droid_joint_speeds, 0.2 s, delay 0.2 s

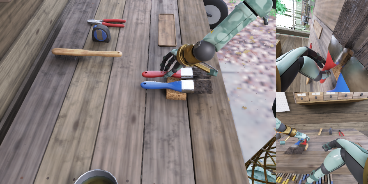R joints 144 45 44 115 -13 -24 6, 363 -21 155, -31 67 -67, 89 45 4, 81, tips 13 -10 103, 18 89 104, 3 90 105. L joints 142 -9 -35 117 -63 45 17, 453 285 44, 34 37 -86, -80 60 -5, 16, tips 13 -22 104, 19 -51 106, 3 -51 104. Torso joints 598. Camera 18 775 597, 54 -46 -71, -66 -75 -2

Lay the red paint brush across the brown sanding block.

[0.00, 0.00, 0.00, 0.00, 0.00, 0.00, 0.00, 0.00, 0.000, 0.000, 0.000, 0.000, 0.000, 0.000, 0.000, 0.000, 0.000, 0.00, 0.01, -0.01, -0.03, -0.04, -0.01, 0.03, 0.77, -0.005, 0.041, 0.005, 0.005, -0.032, 0.006, 0.000, -0.015, 0.000, 0.000]
